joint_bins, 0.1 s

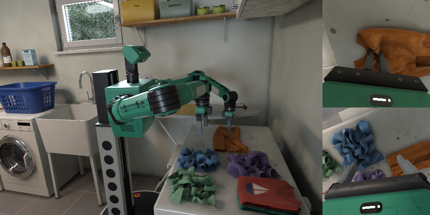R joints 113 42 -101 122 -74 85 -93, 464 -148 147, 1 1 -100, 17 98 1, 110. L joints 100 40 -109 97 99 -73 -136, 611 195 17, -1 -7 -100, -17 -98 7, 13. Torso joints 554. Base. Camera 531 -1210 551, -24 93 -26, 97 24 -6

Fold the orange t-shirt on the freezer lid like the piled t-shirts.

128 128 128 128 128 128 128 255 128 128 128 128 128 128 128 20 128 128 128 128
